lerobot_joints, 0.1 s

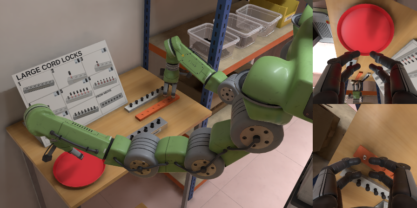R joints 6 16 33 60 126 139 4, 577 -247 27, 0 0 -100, -45 89 0, 15, tips 18 -15 131, 18 16 131, -18 16 131, -18 -15 131. L joints 23 35 25 49 144 153 -73, 607 302 105, 3 -45 -89, 100 7 0, 21, tips 18 19 146, 18 -19 146, -18 -18 146, -18 19 147. Torso joints 676. Base. Camera -24 780 943, 42 -64 -64, -81 -58 4
{"right_j1.pos": 5.7, "right_j2.pos": 15.7, "right_j3.pos": 33.3, "right_j4.pos": 59.8, "right_j5.pos": 126.5, "right_j6.pos": 139.4, "right_j7.pos": 4.2, "right_grip.pos": 12, "right_thumb_x.pos": 18.4, "right_thumb_y.pos": -15.4, "right_thumb_z.pos": 130.7, "right_index_x.pos": 18.4, "right_index_y.pos": 15.7, "right_index_z.pos": 130.5, "right_middle_x.pos": -18.4, "right_middle_y.pos": 15.5, "right_middle_z.pos": 130.8, "right_ring_x.pos": -18.4, "right_ring_y.pos": -15.1, "right_ring_z.pos": 130.9, "left_j1.pos": 22.9, "left_j2.pos": 34.7, "left_j3.pos": 24.7, "left_j4.pos": 48.9, "left_j5.pos": 143.9, "left_j6.pos": 152.9, "left_j7.pos": -73.0, "left_grip.pos": 17, "left_thumb_x.pos": 18.3, "left_thumb_y.pos": 18.5, "left_thumb_z.pos": 146.1, "left_index_x.pos": 18.4, "left_index_y.pos": -18.9, "left_index_z.pos": 146.2, "left_middle_x.pos": -18.4, "left_middle_y.pos": -18.4, "left_middle_z.pos": 146.4, "left_ring_x.pos": -18.4, "left_ring_y.pos": 18.8, "left_ring_z.pos": 146.6, "t1.pos": 675.6, "forward.pos": 0.0, "left.pos": 0.0, "turn_left.pos": 0.0}

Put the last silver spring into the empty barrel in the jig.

{"right_j1.pos": 5.7, "right_j2.pos": 16.1, "right_j3.pos": 30.9, "right_j4.pos": 60.1, "right_j5.pos": 128.6, "right_j6.pos": 136.4, "right_j7.pos": 6.4, "right_grip.pos": 12, "right_thumb_x.pos": 18.4, "right_thumb_y.pos": -16.2, "right_thumb_z.pos": 130.7, "right_index_x.pos": 18.4, "right_index_y.pos": 16.3, "right_index_z.pos": 130.6, "right_middle_x.pos": -18.4, "right_middle_y.pos": 15.8, "right_middle_z.pos": 130.9, "right_ring_x.pos": -18.4, "right_ring_y.pos": -15.0, "right_ring_z.pos": 131.0, "left_j1.pos": 22.9, "left_j2.pos": 34.7, "left_j3.pos": 24.7, "left_j4.pos": 48.9, "left_j5.pos": 143.9, "left_j6.pos": 152.9, "left_j7.pos": -73.0, "left_grip.pos": 17, "left_thumb_x.pos": 18.3, "left_thumb_y.pos": 19.1, "left_thumb_z.pos": 146.0, "left_index_x.pos": 18.4, "left_index_y.pos": -19.1, "left_index_z.pos": 146.3, "left_middle_x.pos": -18.4, "left_middle_y.pos": -18.2, "left_middle_z.pos": 146.7, "left_ring_x.pos": -18.4, "left_ring_y.pos": 18.9, "left_ring_z.pos": 146.6, "t1.pos": 675.6, "forward.pos": -0.1, "left.pos": -0.1, "turn_left.pos": 0.0}
